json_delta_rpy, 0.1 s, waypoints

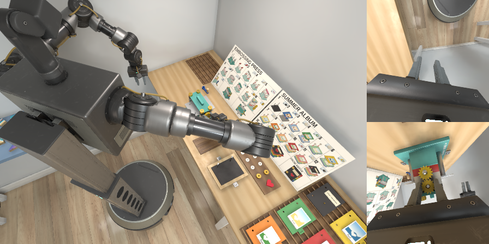R 420 -400 112, 58 64 -50, -74 67 0, 29. L 490 58 153, 0 0 -100, -44 90 0, 32. Base. Camera -207 -533 1027, 49 23 -84, 37 -93 -4

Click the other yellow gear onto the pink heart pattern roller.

{"right": {"position": {"x": -1.8, "y": -1.9, "z": -0.5}, "rotation": {"roll": -0.6, "pitch": -0.4, "yaw": 0.2}, "grip": 0.00}, "left": {"position": {"x": 0.6, "y": -0.5, "z": 0.1}, "rotation": {"roll": 0.3, "pitch": 0.0, "yaw": 0.4}}, "base": {"forward": 0.2, "left": 0.0, "turn_left": 0.0}}
